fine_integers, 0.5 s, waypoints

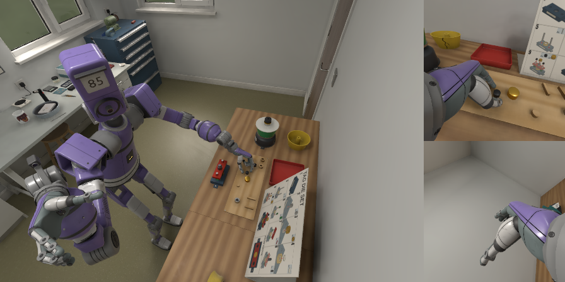R 410 -428 628, 97 20 16, 19 -98 8, 96, tips 15 -12 123, 21 106 124, 4 106 125, -13 107 122. L 607 215 18, 29 -57 -77, -89 -45 0, 18, tips 15 -24 125, 15 -70 125, 6 -44 74, -10 -40 66. Base. Camera 728 -493 1009, -28 63 -72, 94 34 -7
41008,-42826,62828,-19531,-2783,-23177,9600,1496,-1202,12307,2110,10565,12424,395,10633,12532,-1254,10669,12163,60652,21548,1842,22599,-13939,8212,1793,1482,-2380,12480,1505,-6965,12534,640,-4380,7391,-976,-4001,6566,0,0,0

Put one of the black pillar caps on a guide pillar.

40992,-42823,62844,-19526,-2787,-23182,9600,1492,-1200,12307,2112,10562,12425,393,10631,12533,-1256,10666,12164,60774,21210,1441,22620,-13942,8218,1584,1512,-2528,12388,1505,-6665,12534,634,-4394,7415,-979,-4016,6553,-3,20,0
